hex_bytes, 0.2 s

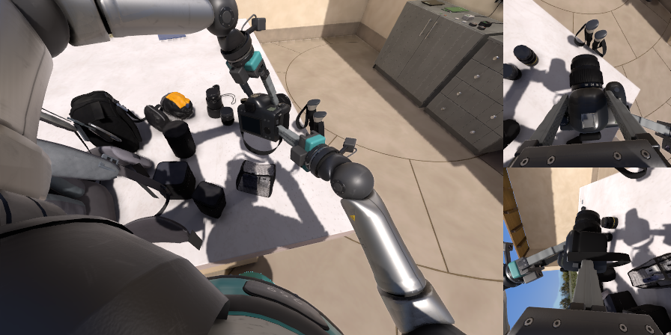R 79 348 361, -45 27 85, 9 96 -26, 0. L 33 318 460, 40 90 16, 78 -24 -58, 72. Camera 651, 0 82 57, 100 0 0

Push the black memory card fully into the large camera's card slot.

7FF80180A800800800FFF8008008008008008003AD
